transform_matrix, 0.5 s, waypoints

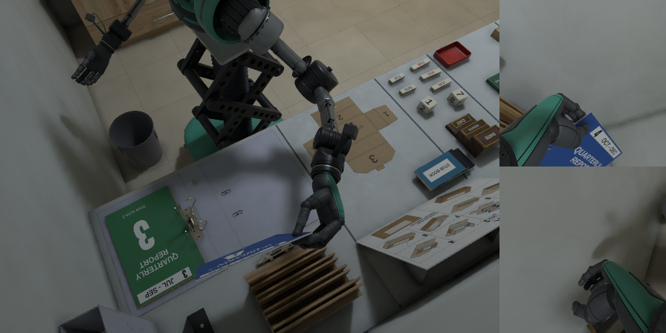R 477 -159 915, 71 65 25, 56 -33 -76, 30, tips 15 24 124, 21 70 125, 4 70 125, -12 70 121, -27 72 109. L 255 786 1202, 98 10 14, 7 -98 19, 0, tips 17 -45 121, 21 -57 125, 5 -55 123, -12 -53 121, -27 -56 109. Base. Camera 405 918 1824, -22 -42 -88, -84 54 -5
right matrix: 0.415 0.564 0.715 0.477 -0.682 -0.328 0.654 -0.159 0.603 -0.758 0.248 0.915; gripper: 0.030; thumb: 0.015 0.024 0.124; index: 0.021 0.070 0.125; middle: 0.004 0.070 0.125; ring: -0.012 0.070 0.121; little: -0.027 0.072 0.109
left matrix: -0.161 0.073 0.984 0.255 0.181 -0.978 0.102 0.786 0.970 0.194 0.144 1.202; gripper: 0.000; thumb: 0.017 -0.045 0.121; index: 0.021 -0.057 0.125; middle: 0.005 -0.055 0.123; ring: -0.012 -0.053 0.121; little: -0.027 -0.056 0.109
base: 0.000 0.000 0.000

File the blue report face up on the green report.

right matrix: 0.415 0.564 0.714 0.478 -0.682 -0.328 0.654 -0.159 0.603 -0.758 0.248 0.915; gripper: 0.031
left matrix: -0.175 0.017 0.984 0.316 0.492 -0.865 0.102 0.733 0.853 0.502 0.143 1.161; thumb: 0.020 -0.081 0.097; index: 0.019 -0.028 0.108; middle: 0.005 -0.044 0.118; ring: -0.011 -0.049 0.119
